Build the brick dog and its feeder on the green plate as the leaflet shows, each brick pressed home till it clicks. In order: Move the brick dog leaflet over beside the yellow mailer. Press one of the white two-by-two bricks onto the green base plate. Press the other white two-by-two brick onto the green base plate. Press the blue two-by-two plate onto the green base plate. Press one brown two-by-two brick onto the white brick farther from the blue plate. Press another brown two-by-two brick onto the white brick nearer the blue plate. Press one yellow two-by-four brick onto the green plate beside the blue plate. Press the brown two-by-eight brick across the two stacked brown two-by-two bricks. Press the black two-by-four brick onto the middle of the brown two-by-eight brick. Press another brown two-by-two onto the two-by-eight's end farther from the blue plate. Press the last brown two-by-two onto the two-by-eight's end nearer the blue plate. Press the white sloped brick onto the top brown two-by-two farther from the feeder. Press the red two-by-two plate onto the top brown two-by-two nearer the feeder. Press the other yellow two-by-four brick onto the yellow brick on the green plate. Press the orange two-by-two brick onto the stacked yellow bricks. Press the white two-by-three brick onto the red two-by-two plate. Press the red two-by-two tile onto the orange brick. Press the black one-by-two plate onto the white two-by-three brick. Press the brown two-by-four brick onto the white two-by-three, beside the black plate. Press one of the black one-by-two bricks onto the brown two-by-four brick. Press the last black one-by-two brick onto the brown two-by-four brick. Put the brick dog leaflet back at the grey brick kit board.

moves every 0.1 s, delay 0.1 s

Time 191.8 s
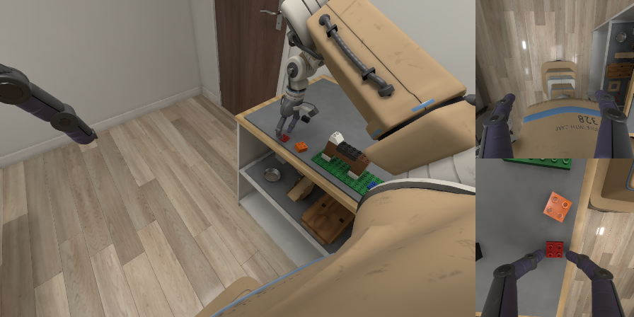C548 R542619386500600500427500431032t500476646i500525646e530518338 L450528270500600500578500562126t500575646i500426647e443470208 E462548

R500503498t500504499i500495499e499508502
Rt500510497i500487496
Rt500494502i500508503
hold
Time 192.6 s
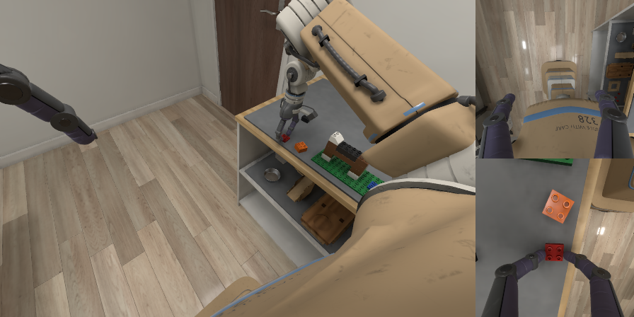C548 R542621386500600500427500431029t500477646i500522646e529521338 L450528270500600500578500562126t500575646i500426647e443470208 E462548

R500499499t500506500i500495500
Rt500506500i500494500
Rt500506500i500494500
Rt500506500
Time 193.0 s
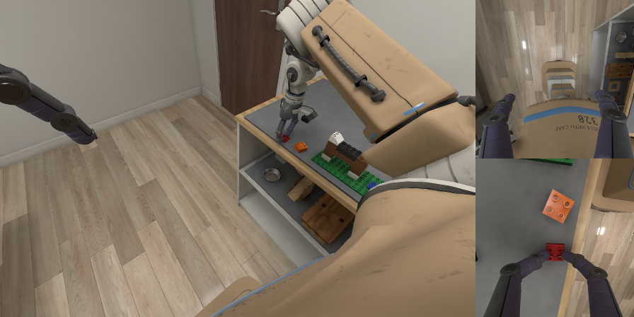C547 R542621386500600500427500431017t500485647i500518648e529521339 L450528270500600500578500562126t500575646i500426647e443470208 E462548

Rt500506499i500493499
Rt500502499i500497499
Rt500506497i500489496
Rt500511495i500482493
Rt500515493i500477490
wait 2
R500492498
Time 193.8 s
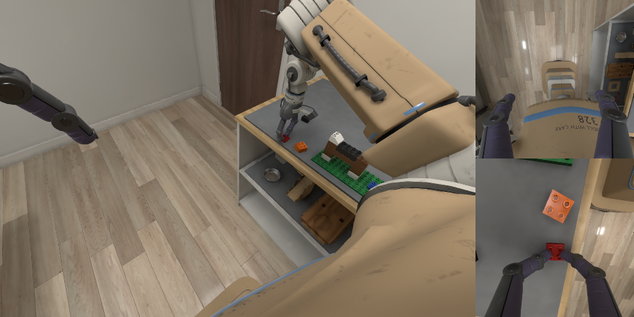C547 R542621386500600500427500431014t500486646i500517647e529521339 L450528270500600500578500562126t500575646i500426647e443470209 E462548

R501482498
R502468497t500511495i500482492
R504458493
R511453487500501500500
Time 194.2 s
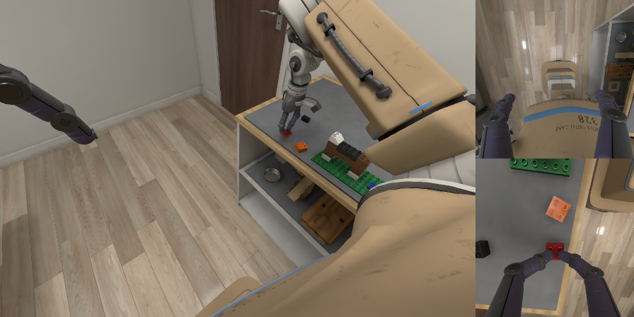C548 R543612385500600501428500431006t500490645i500513646e529516337 L450528269500600500578500562126t500575646i500426647e443470208 E462548

R520452480500502500500
R528460473499502500500
R534470467
R539480464499501500500
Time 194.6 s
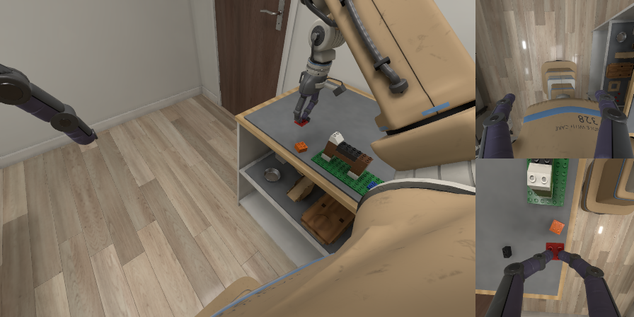C547 R552594377499600501426500433006t500490645i500513646e529503330 L450528270500600500578500562126t500575646i500426647e443470208 E462548

R540489462500502500500
R542495460
R542498460499502499500
R542501460
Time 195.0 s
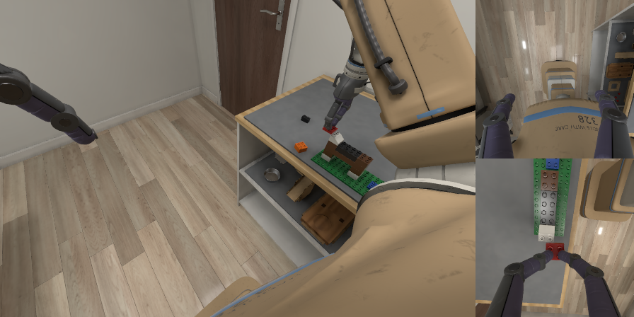C547 R570590361499600501424500434007t500490645i500513646e531497327 L450528270500600500578500562126t500575646i500426647e443470208 E462548

R541504461499501499500
R537507464499501499500
R530510471499501499500e522504508
R519512481
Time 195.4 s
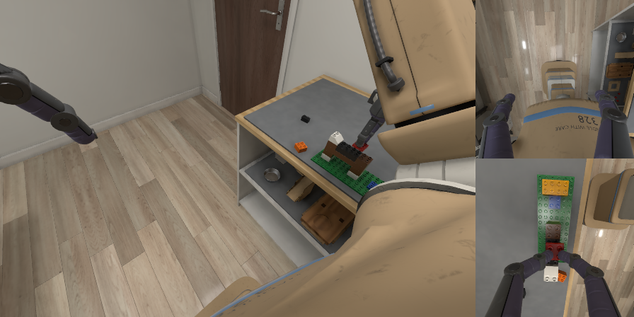C547 R586593346499600501423500436007t500490645i500513646e538497330 L450528270500600500578500562126t500575646i500426647e443470209 E462548

R509512490500501500500
R503507496
hold
hold
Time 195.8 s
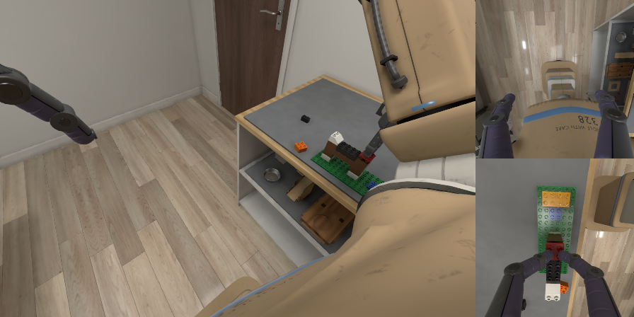C548 R590597342499600500423500437007t500490645i500513646e544499333 L449528270500600500578500562126t500575646i500426647e443470208 E462548

hold
R499499499
R499500499
R500501499
R500502499501500500500
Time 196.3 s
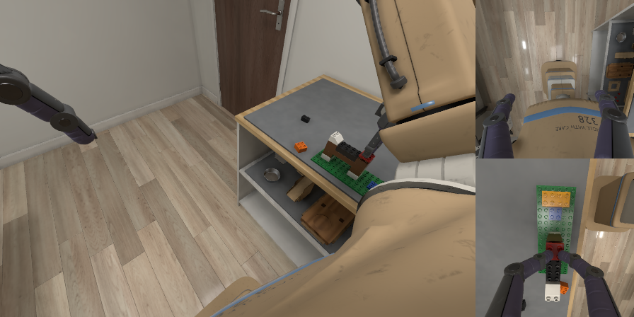C547 R590598342499600500423500437007t500490645i500513646e544499333 L450528270500600500578500562126t500575646i500426647e443470208 E462548

R500502499
R500501498
hold
hold
R500503498
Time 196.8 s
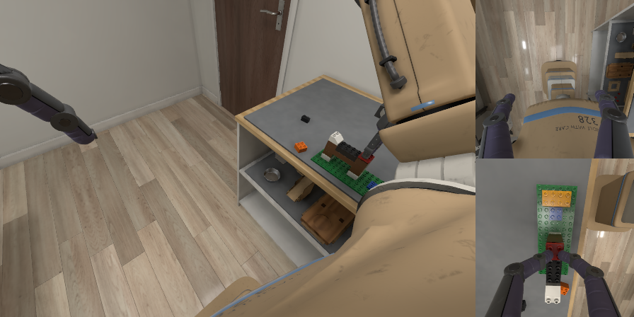C547 R590599343499600501423500437007t500490645i500513646e544500333 L450528270500600500578500562126t500575646i500426647e443470209 E462548

R500506498
R500508499
R500509499
R500508498
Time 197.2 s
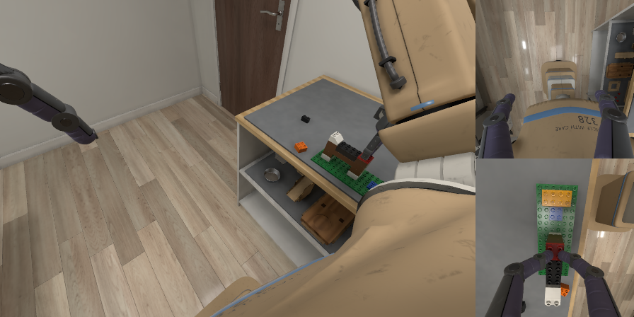C547 R590600343500600501423501437007t500490645i500513646e545501335 L450529270500600500578500562126t500575646i500426647e443470209 E462548

hold
R500503499
R500499499
R500498498
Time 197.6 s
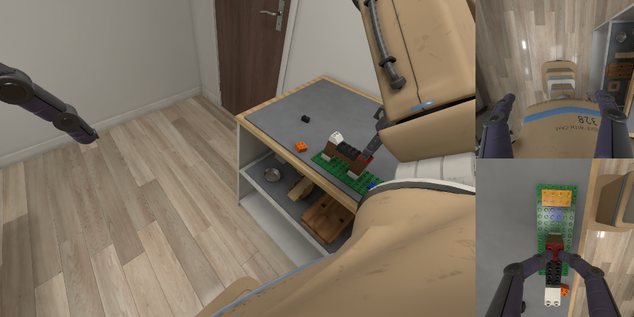C547 R590600343499600501423500437007t500489645i500513646e544501334 L450529270500600500578500562126t500575646i500426647e443470209 E462548

hold
hold
R500498498t500511495i500483492
R500497498t500503498i500491496
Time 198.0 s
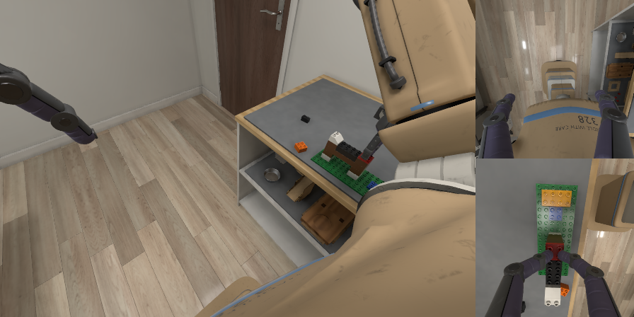C547 R590600342499600501423500437007t500489645i500513646e544501334 L450528270500600500578500562126t500575646i500426647e443470208 E462548

Rt500489500i500507499
R500496499t500480501i500518501
R501491500t500478501i500521501
R505488503500499500500t500487501
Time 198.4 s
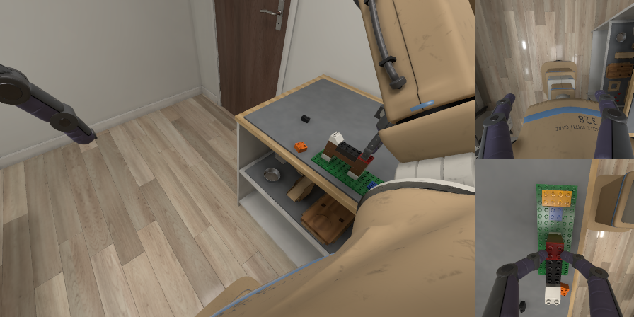C547 R590599343499600501423500437029t500476646i500521646e544501334 L450528270500600500578500562126t500575646i500426647e443470208 E462548

R517493510500498500500i500507500
R528501518500498500500i500502500
R537508524500498500500
R540512527500497500500t500501500
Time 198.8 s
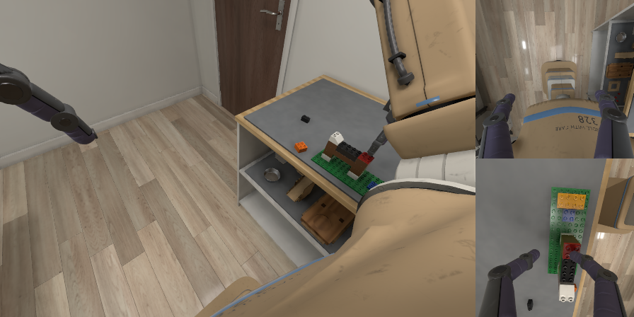C547 R601598350499600500425499434048t500467646i500532646e555502335 L450528270500600500578500562126t500575646i500426647e443470209 E462548

R541513527500497499500
R540513526501497499500
R540513526501497499500
R539514526501497499500
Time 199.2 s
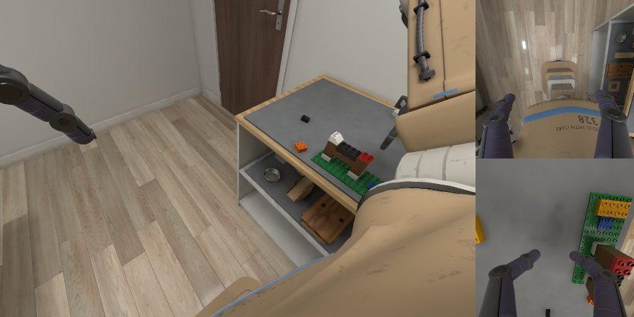C548 R618605362499600499428499431047t500468646i500532646e574511336 L449528270500600500578500562126t500575646i500426647e442470208 E462548

R537514525501497499500
R532512521501497500500
R523507515
R514503508502499499500
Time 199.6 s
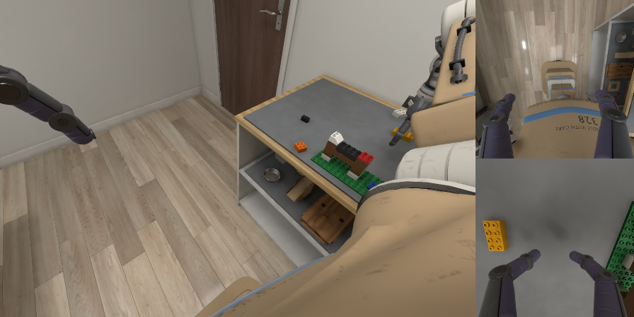C548 R630610371499600499430498428047t500468646i500532646e590521332 L449528270500600500578500562126t500575646i500426647e442470208 E462548

R506501503
R502499500
hold
R499498498500500500500
hold
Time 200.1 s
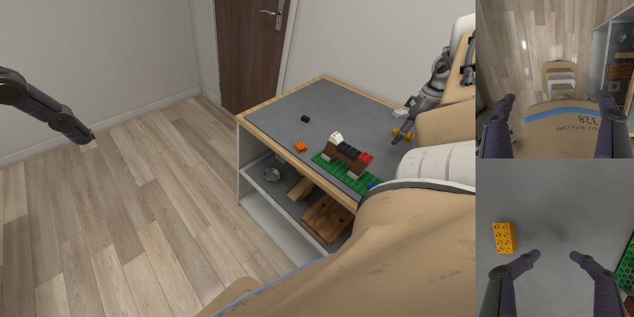C548 R633611373500600500431500428047t500468646i500532646e595525330 L449528270500600500578500562126t500575646i500426647e442470208 E462548

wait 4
R498498498
hold
hold
hold
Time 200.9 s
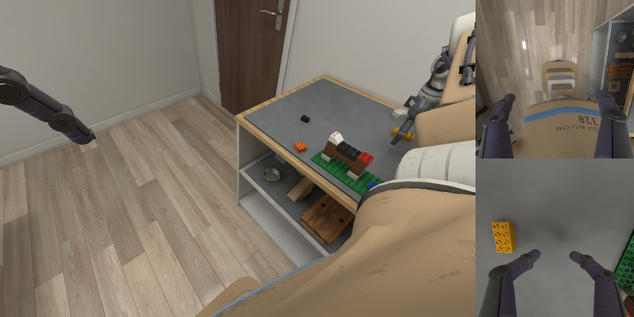C548 R633611373500600500431500428047t500468646i500532646e594525331 L449528270500600500578500562126t500575646i500426647e442470208 E462548

B500497500
B500487500
B500473500
B500462500
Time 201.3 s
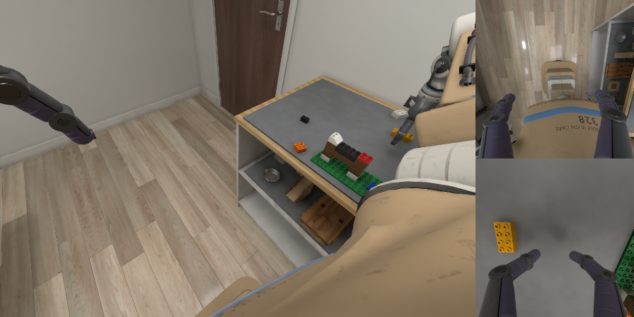C547 R633610373500600500431500428047t500468646i500532646e598525333 L450529270500600500578500562126t500575646i500426647e445470211 E462548

B500456500
R501499499 B500456500
B500463500
B500473500
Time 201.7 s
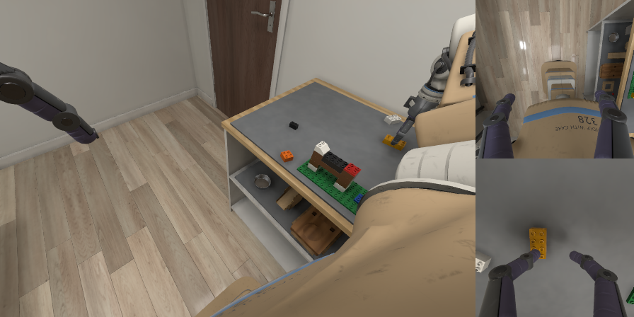C548 R633612373500600499431499428047t500468646i500532646e594525330 L450528270500600499578501562126t500575646i500426647e442470208 E462548

B500488500
hold
hold
hold
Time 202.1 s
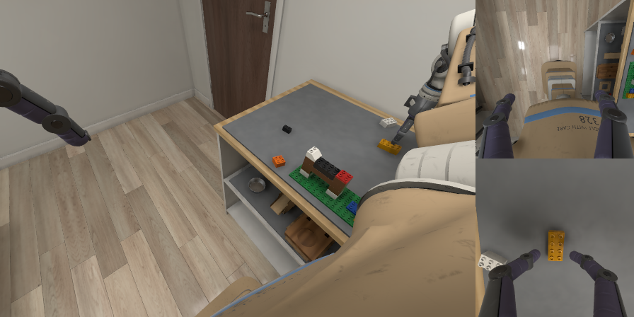C548 R632611373500600500431500428047t500468646i500532646e593524330 L448528269500600500578500562126t500575646i500426647e441470207 E462548

hold
hold
hold
hold
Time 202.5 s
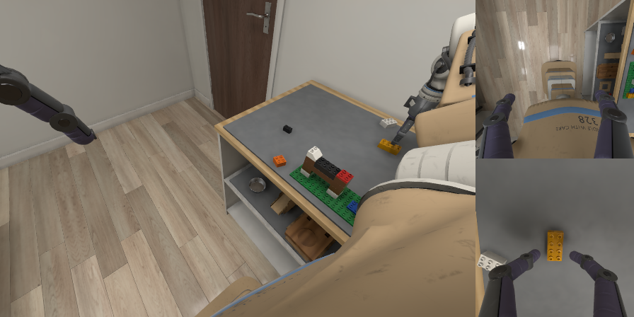C548 R633611373500600500431500428047t500468646i500532646e594525330 L449528270500600500578500562126t500575646i500426647e442470208 E462548

hold
hold
R499503498
R498507498
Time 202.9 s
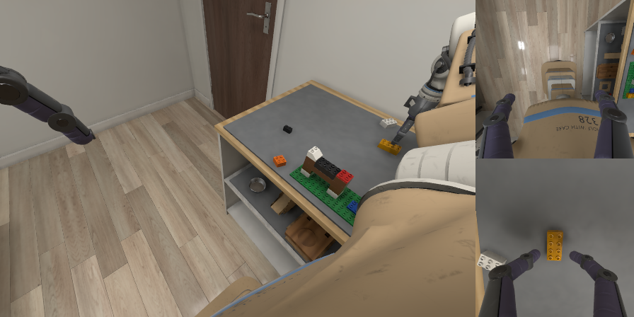C548 R633611373500600500431500428047t500468646i500532646e594525331 L449528270500600500578500562126t500575646i500426647e442470208 E462548

R499513498
R499518498
R500516498
R499509498
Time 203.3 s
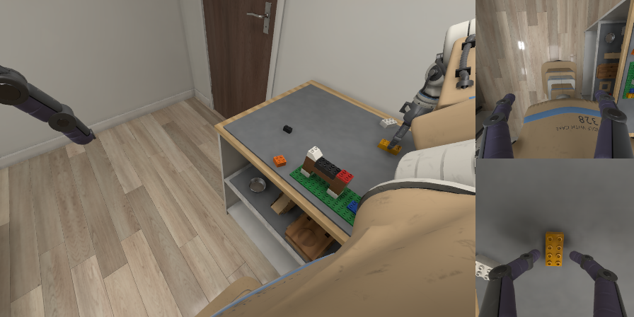C548 R632618373500600500431499428047t500468646i500532646e595530331 L449528270500600500578500562126t500575646i500426647e442470208 E462548

R499503498
hold
hold
hold
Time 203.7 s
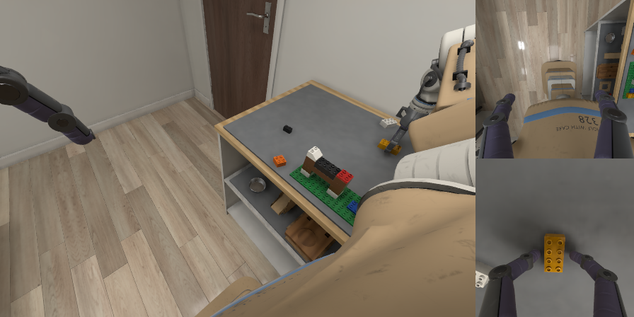C548 R632620373500600500431500428047t500468646i500532646e595530331 L449528270500600500578500562126t500575646i500426647e442470208 E462548

Rt500505500i500495500
hold
Rt500505500
Rt500505500i500495500
Rt500505500i500495500
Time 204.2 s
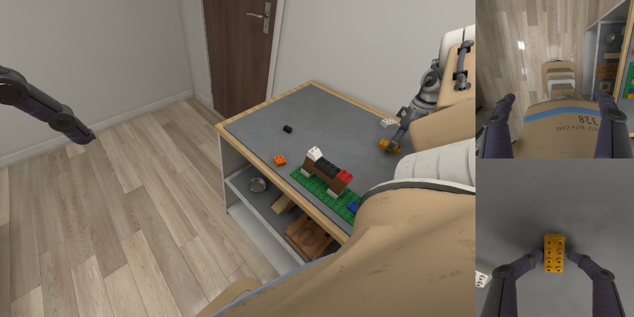C548 R632620373500600500431500428036t500474646i500527646e595530331 L449528270500600500578500562126t500575646i500426647e442470208 E462548

Rt500505500
Rt500505500i500495500
Rt500501500i500499500
Rt500513495i500482494
Rt500525488i500464482
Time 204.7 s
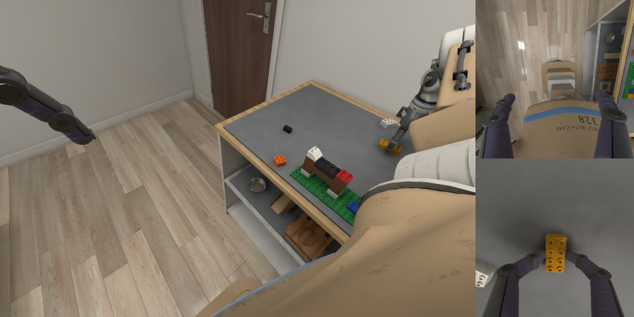C548 R632620373500600500431500428029t500478647i500524647e595530331 L449528270500600500578500562126t500575646i500426647e442470208 E462548

Rt500534481i500453471
hold
R500493498500498500500
R499485498500496500500t500531483
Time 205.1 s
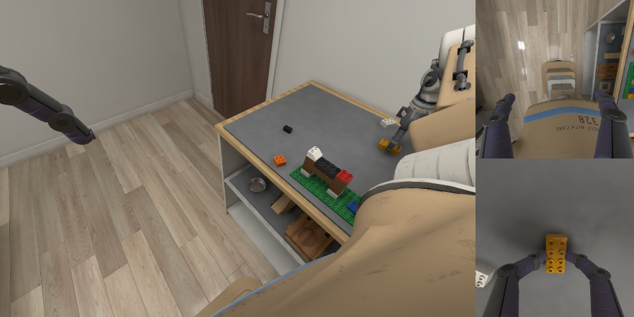C548 R632620373500600500431500428024t500481645i500522646e595530331 L449528270500600500578500562126t500575646i500426647e442470208 E462548

R495479490500489500500i500453471
R490475477500479500500
R484476464500470500500
R479481454500465501500
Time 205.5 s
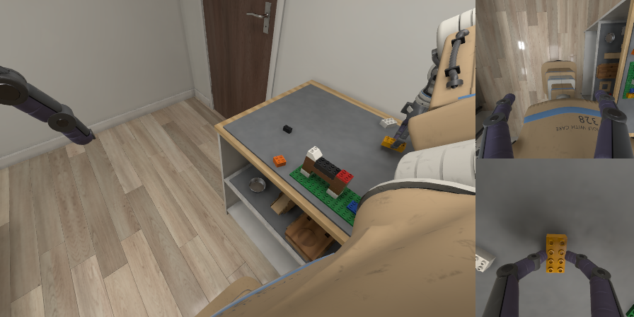C548 R630612367500600500449500414024t500481645i500522646e585521335 L449528270500600500578500562126t500575646i500426647e442470208 E462548

R477488449500462501500e462489513
R477494447499461500500e468489508
R477497445499461500500e474492505
R476499445499461501500e481494503
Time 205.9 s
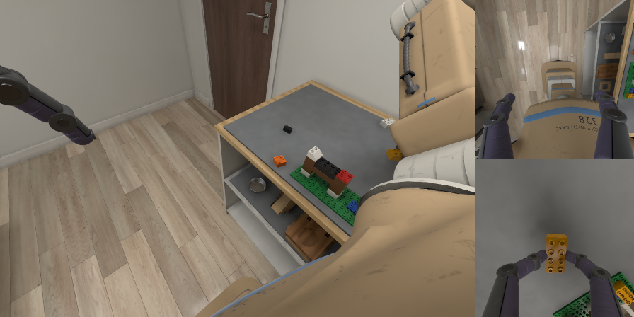C548 R621607346500600501503501400024t500481645i500522646e570516339 L449528270500600500578500562126t500575646i500426647e443470208 E462548

R477501448498463501500e487499503
R480502453498467500500e492498501
R484502463498474500500e498495498
R488502473499481501500
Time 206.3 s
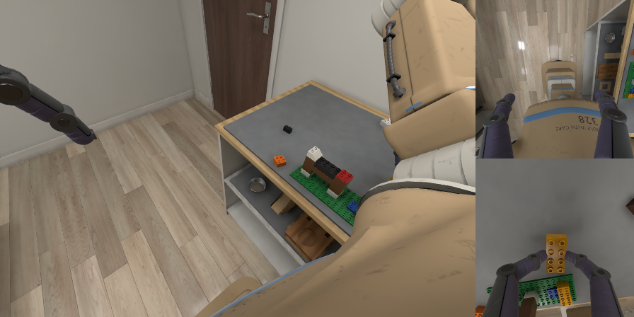C547 R613608328501600501547501412024t500481645i500522646e566515340 L449528270500600500578500562126t500575646i500426647e443470209 E462548

R493500483499489501500
hold
R499499497499499500500
hold
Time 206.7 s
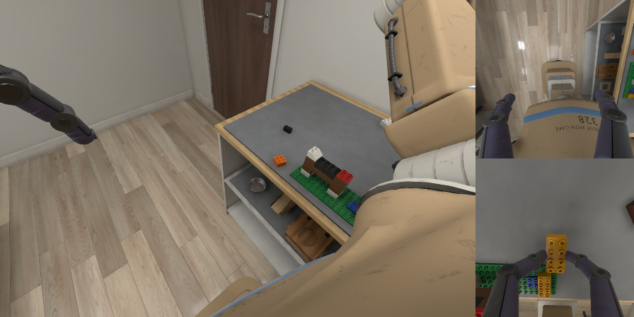C547 R610609321500600500562500422024t500481645i500522646e566514340 L449528270500600500578500562126t500575646i500426647e443470209 E462548

hold
hold
hold
R501499499
hold
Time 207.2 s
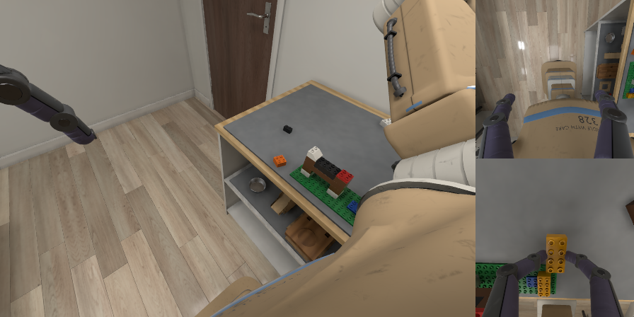C547 R610609321500600500563500422024t500481645i500522646e566514340 L449528270500600500578500562126t500575646i500426647e442470209 E462548

hold
hold
B501504500
B502516501
B504532502
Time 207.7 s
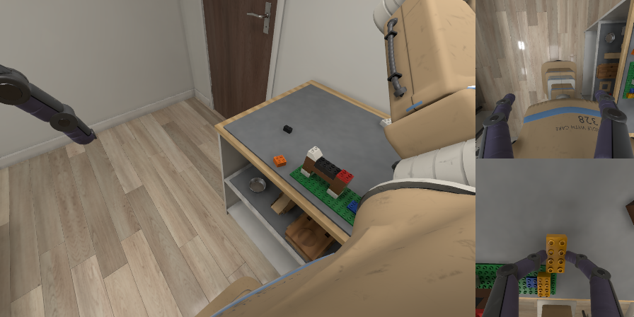C548 R610609321500600499563500422024t500481645i500522646e566515340 L449528270500600500578500562126t500575646i500426647e442470208 E462548

B507544503
R497496497 B508550503
B507546502
B505537502
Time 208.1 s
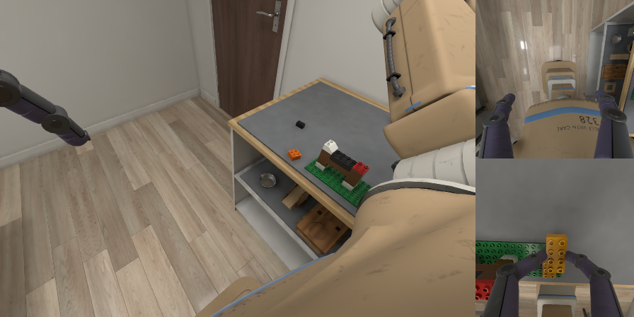C547 R609608320500600500563500422024t500481645i500522646e566514340 L448528269500600500578500562126t500575646i500426647e442470208 E462548

B503522501
hold
hold
hold
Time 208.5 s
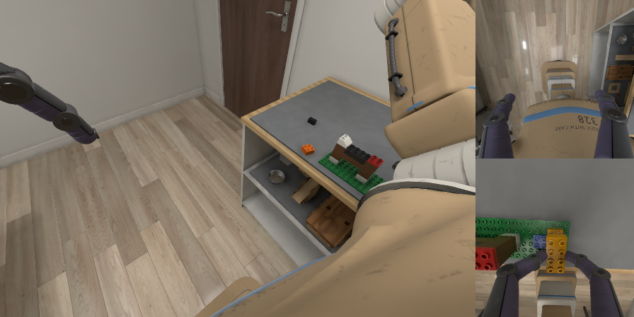C547 R611608321500600500563500422024t500481645i500522646e568515340 L450529270500600500578500562126t500575646i500426647e444470209 E462548

hold
hold
hold
hold
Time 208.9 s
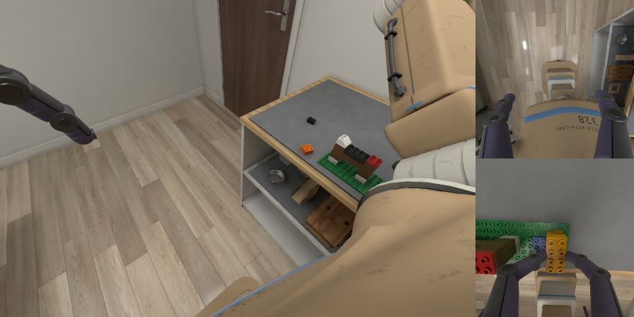C547 R610609321500600500563500422024t500481645i500522646e566515340 L449528270500600500578500562126t500575646i500426647e442470208 E462548

hold
hold
hold
R498502499499500499500
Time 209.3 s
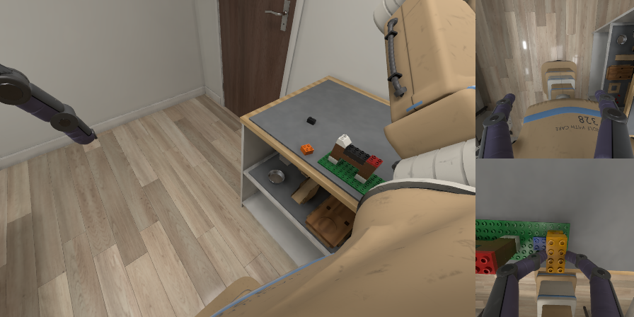C547 R610609321500600500563500422024t500481645i500522646e566515340 L449528270500600500578500562126t500575646i500426647e442470209 E462548

R498506499498500498500
R498507499
R499506499
R500504499
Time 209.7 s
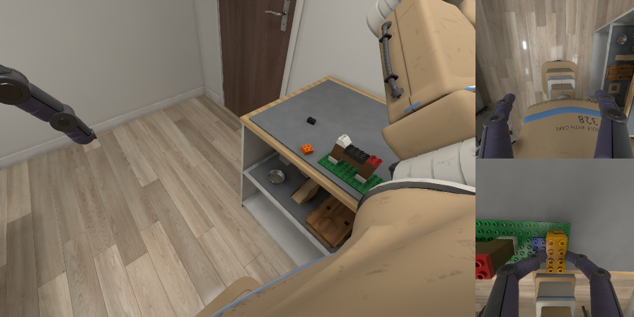C547 R609612321502600498563497422024t500481645i500522646e565517341 L449528270500600500578500562126t500575646i500426647e443470208 E462548

R500502499t500531485i500453470
R500502499
hold
R500500498
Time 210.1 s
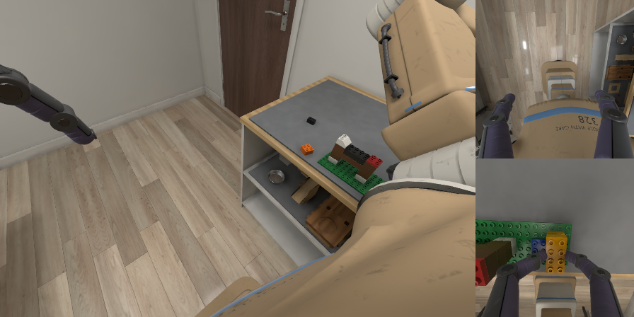C547 R609613321502600498563497422024t500481645i500522646e565517341 L449528270500600500578500562126t500575646i500426647e442470209 E462548

hold
hold
R500504499
R500508499
R500511498
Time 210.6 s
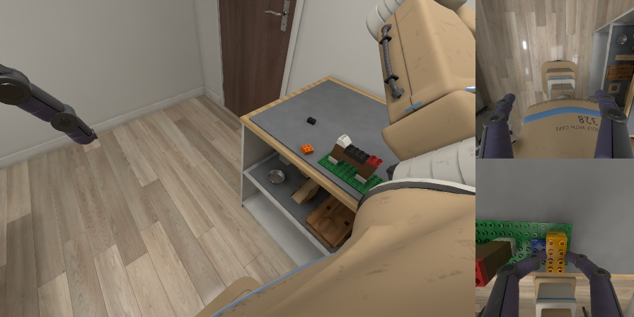C547 R610614321502600498563497422024t500481645i500522645e566518341 L450529270500600500578500562126t500575646i500426647e443470209 E462548

R500513498
R500512499t500532482i500455473
R500510499
R500503499
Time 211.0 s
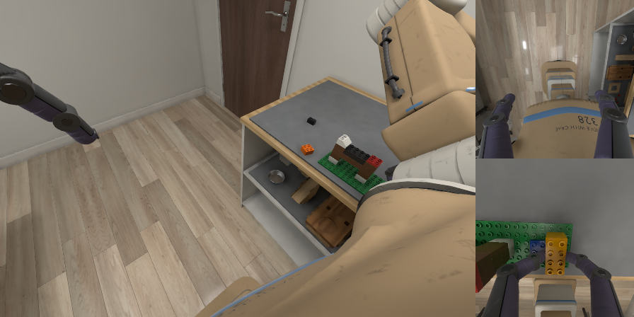C547 R610616322502600498563497422024t500481645i500521644e567519342 L450529270500600500578500562126t500575646i500426647e444470210 E462548

R500496499
R500496499
hold
hold
